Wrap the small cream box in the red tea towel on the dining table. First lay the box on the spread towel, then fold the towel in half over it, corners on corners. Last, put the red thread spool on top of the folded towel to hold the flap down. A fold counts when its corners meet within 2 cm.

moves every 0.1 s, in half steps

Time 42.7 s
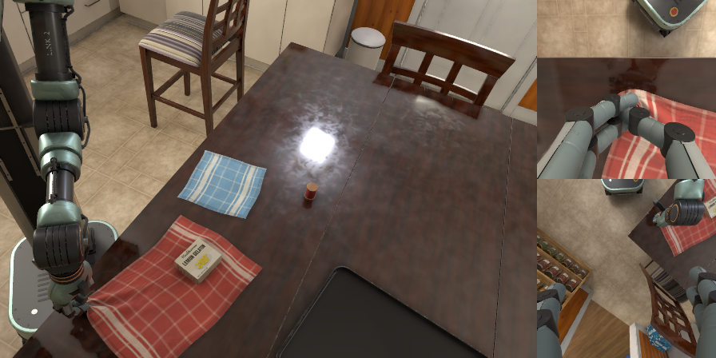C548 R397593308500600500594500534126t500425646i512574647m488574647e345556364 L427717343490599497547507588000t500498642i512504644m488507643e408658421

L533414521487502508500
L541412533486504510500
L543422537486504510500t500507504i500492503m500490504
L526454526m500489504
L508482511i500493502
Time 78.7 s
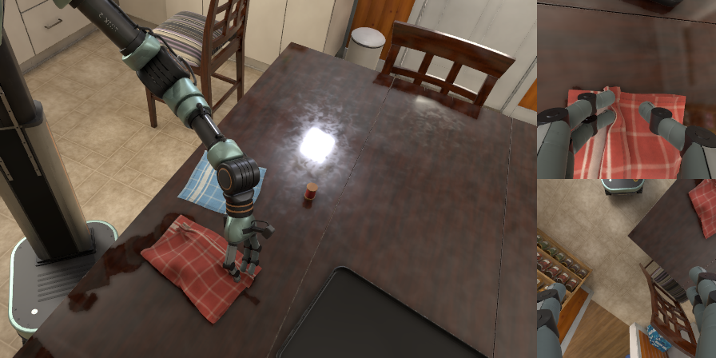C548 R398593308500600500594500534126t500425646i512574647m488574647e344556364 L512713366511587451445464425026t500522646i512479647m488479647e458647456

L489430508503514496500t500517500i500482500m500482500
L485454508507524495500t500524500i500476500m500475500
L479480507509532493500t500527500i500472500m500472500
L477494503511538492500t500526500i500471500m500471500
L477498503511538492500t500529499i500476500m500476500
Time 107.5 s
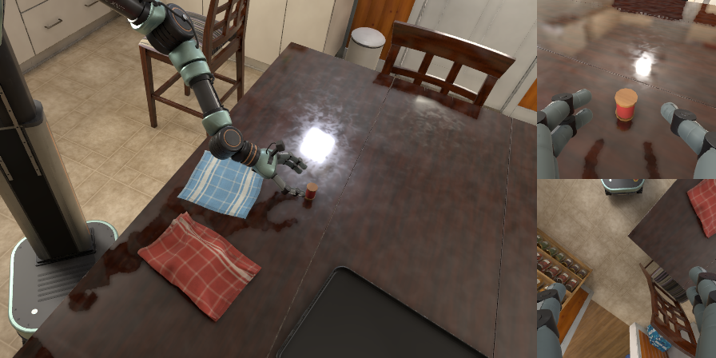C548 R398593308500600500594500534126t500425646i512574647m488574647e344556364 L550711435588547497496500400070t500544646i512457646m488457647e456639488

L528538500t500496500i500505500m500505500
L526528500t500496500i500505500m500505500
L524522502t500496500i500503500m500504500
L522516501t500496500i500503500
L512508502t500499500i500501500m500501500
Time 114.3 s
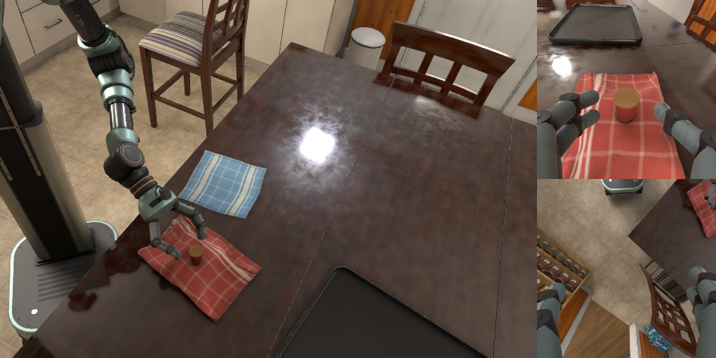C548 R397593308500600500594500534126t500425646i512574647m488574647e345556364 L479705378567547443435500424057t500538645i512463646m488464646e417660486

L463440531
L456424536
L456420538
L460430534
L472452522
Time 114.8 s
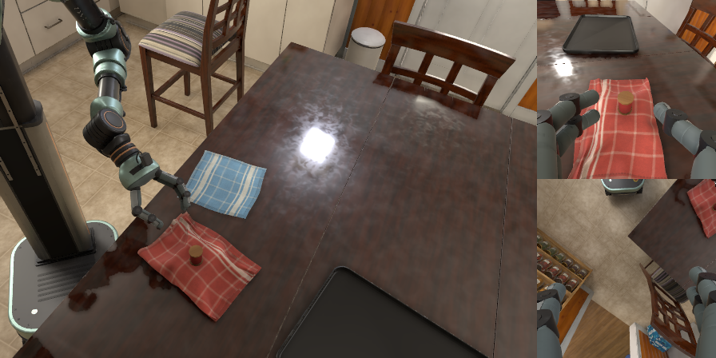C548 R397593308500600500594500534126t500425646i512574647m488574647e345556364 L469688386567547443435500424057t500538645i512463646m488464646e414655498

L486478510
hold
hold
hold
hold
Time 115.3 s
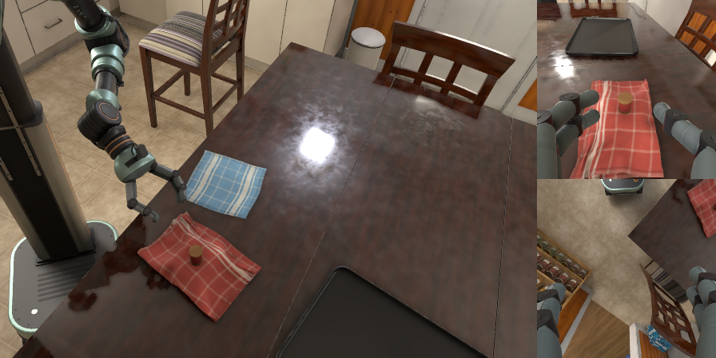C548 R398593308500600500594500534126t500425646i512574647m488574647e345556364 L468686387567547443435500424057t500538645i512463646m488464646e413655499

hold
L497498504
L497498504
hold
hold
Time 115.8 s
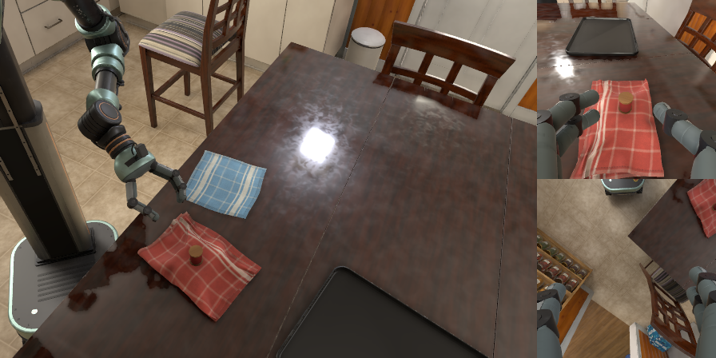C548 R397593308500600500594500534126t500425646i512574647m488574647e345556364 L468686388567547443435500424057t500538645i512463646m488464646e413654499

hold
hold
hold
hold
hold
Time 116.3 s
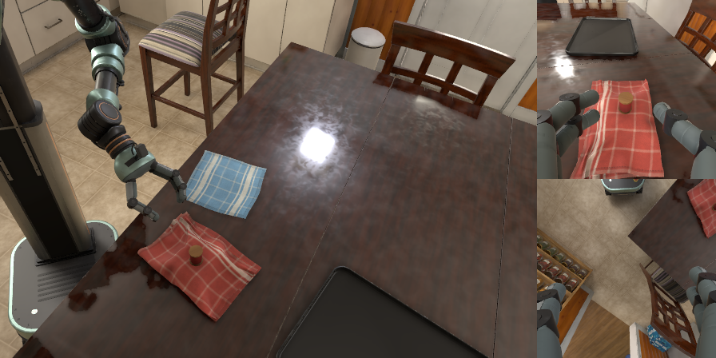C548 R397593308500600500594500534126t500425646i512574647m488574647e345556364 L468686388567547443435500424057t500538645i512463646m488464646e413654499

hold
hold
hold
hold
hold
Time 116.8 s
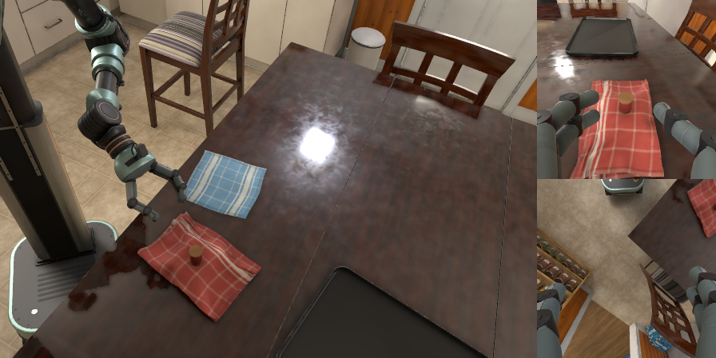C548 R397593308500600500594500534126t500425646i512574647m488574647e345556364 L468686388567547443435500424057t500538645i512463646m488464646e413654499

done
